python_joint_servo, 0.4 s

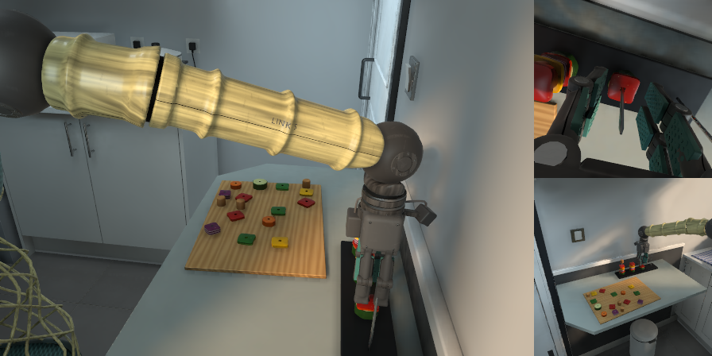R joints 112 41 37 54 -52 -72 21, 925 -575 76, 0 1 -100, -37 -93 -1, 46. Torso joints 684. Camera 637 -1072 525, 20 88 -43, 98 -22 1
arm.servo_j([1.953, 0.707, 0.650, 0.945, -0.910, -1.250, 0.367])
arm.gripper.move(0.046)
torso.move(0.684)

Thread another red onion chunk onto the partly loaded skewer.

arm.servo_j([2.070, 0.723, 0.647, 1.025, -0.931, -1.316, 0.394])
arm.gripper.move(0.039)
torso.move(0.685)
